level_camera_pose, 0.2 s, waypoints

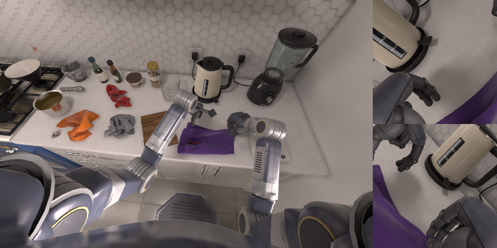R 217 584 347, -2 100 7, -26 -7 96, 0, tips 15 45 122, 21 58 125, 4 58 124, -13 55 121, -28 57 109. L 47 599 409, -7 99 -13, -44 -15 -89, 53, tips 15 -13 124, 24 -81 125, 6 -81 125, -10 -40 66, -21 -39 59. Base. Head 6 57. Camera 1095, 0 84 54, 100 0 0
R554646337498600507474493596000t500500500i500500500m500500500r500500500l500500500 L512650352493599487456485411053t500500500i500500500m500500500r500500500l500500500 B500500500 E500500

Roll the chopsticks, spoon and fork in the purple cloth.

R554645336498600507473492596000t501509497i499493498m500499500 L512649353492599486455484412059t500504500i500498500m500498500r500500499
